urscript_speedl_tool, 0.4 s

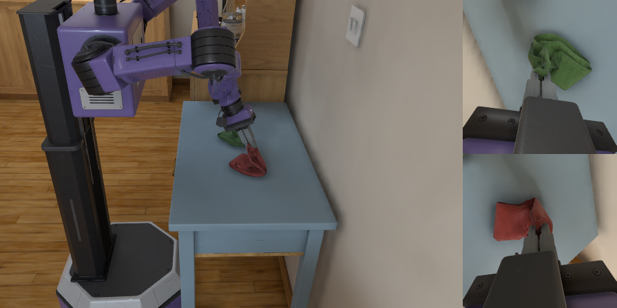R 87 611 1059, 46 88 -11, 85 -47 -22, 7. L 41 613 1250, 42 89 -19, -81 46 36, 6. Base. Camera 1440, 2 52 85, 100 -4 0

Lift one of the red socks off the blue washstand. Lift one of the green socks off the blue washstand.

speedl(in_tool([0.015, -0.099, 0.022, -0.50, -0.22, 0.30]), a=5) # right
rq_move(241) # right
speedl(in_tool([-0.009, 0.098, 0.022, 0.52, 0.24, 0.27]), a=5) # left
rq_move(243) # left
set_base([0.000, 0.000, 0.000])
